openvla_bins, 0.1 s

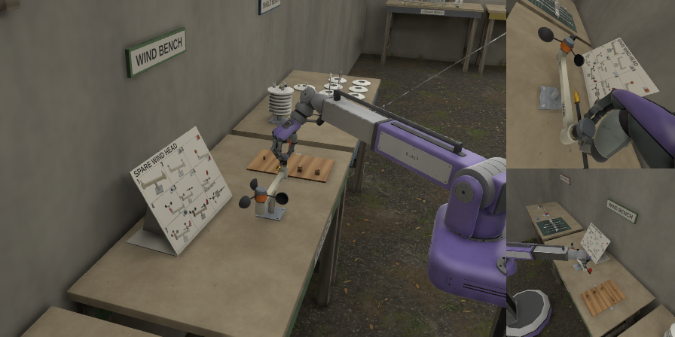R 114 -50 1851, -4 87 50, -87 22 -45, 27, tips 15 26 122, 24 68 123, 7 68 123, -8 30 74, -17 31 66. Base. Camera 938, 2 -90 -44

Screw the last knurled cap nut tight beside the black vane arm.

128 128 128 127 152 139 33 128 128 128 128 128 128 128 128 128 128 128 127 128 127 127 128 128 128
